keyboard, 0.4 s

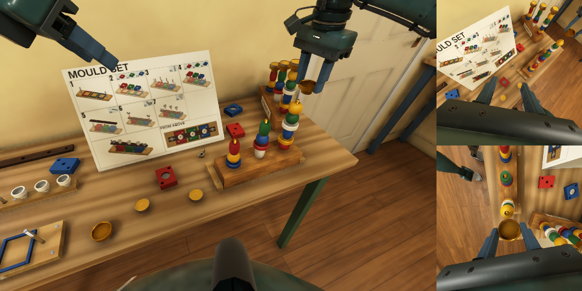R 221 238 461, 1 100 -1, -52 2 85, 45. L -192 125 328, 32 81 48, 84 -1 -55, 51. Base. Camera 504, 0 70 72, 100 0 0

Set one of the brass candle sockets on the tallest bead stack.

R> a13 s7 x5
